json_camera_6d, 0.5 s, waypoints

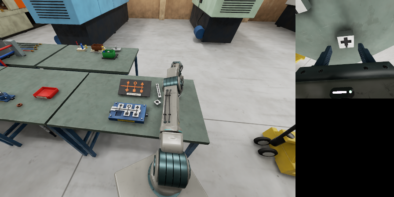R 283 -145 1079, 24 51 83, -67 -53 52, 67. Base. Camera 735, 0 -70 -72
{"arm": {"position": [0.283, -0.145, 1.079], "rotation": [-0.707, 0.675, -0.212, -0.666, -0.535, 0.520], "gripper": 0.067}, "base": [0.000, 0.000, 0.000]}

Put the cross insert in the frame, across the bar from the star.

{"arm": {"position": [0.281, -0.129, 1.103], "rotation": [-0.702, 0.679, -0.216, -0.672, -0.531, 0.516], "gripper": 0.067}, "base": [0.000, 0.000, 0.000]}
